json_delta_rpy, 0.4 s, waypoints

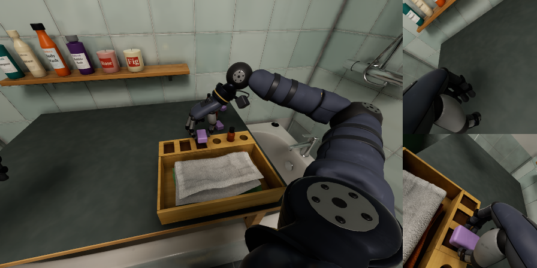R 433 -310 117, 2 2 -100, 53 85 3, 29, tips 15 24 124, 24 68 126, 6 68 125, -10 43 56, -22 42 51. L 502 163 192, 0 1 -100, -97 23 1, 26, tips 14 -26 124, 21 -68 125, 4 -68 125, -13 -68 122, -28 -70 109. Base. Head -39 40. Camera 116 -53 461, 59 -48 -64, -63 -78 0

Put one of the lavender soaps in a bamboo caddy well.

{"right": {"position": {"x": -1.8, "y": 4.1, "z": -12.0}, "rotation": {"roll": 0.1, "pitch": 0.1, "yaw": 0.1}, "grip": 0.15, "thumb": {"thumb_x": 1.5, "thumb_y": 15.0, "thumb_z": -3.8}, "index": {"index_x": -1.1, "index_y": -8.1, "index_z": -2.0}, "middle": {"middle_x": 0.0, "middle_y": -5.6, "middle_z": -1.8}, "ring": {"ring_x": -0.1, "ring_y": 0.2, "ring_z": 0.0}, "little": {"little_x": 1.1, "little_y": -1.7, "little_z": 1.5}}, "left": {"position": {"x": -1.0, "y": -0.2, "z": 0.4}, "grip": 0.28, "thumb": {"thumb_x": 0.3, "thumb_y": -0.5, "thumb_z": 0.0}, "index": {"index_x": 0.0, "index_y": 0.8, "index_z": 0.0}, "middle": {"middle_x": 0.1, "middle_y": 0.8, "middle_z": -0.1}, "ring": {"ring_x": 0.0, "ring_y": 0.8, "ring_z": -0.1}, "little": {"little_x": 0.1, "little_y": 0.5, "little_z": 0.0}}, "base": {"forward": 0.1, "left": 0.0, "turn_left": 0.0}}
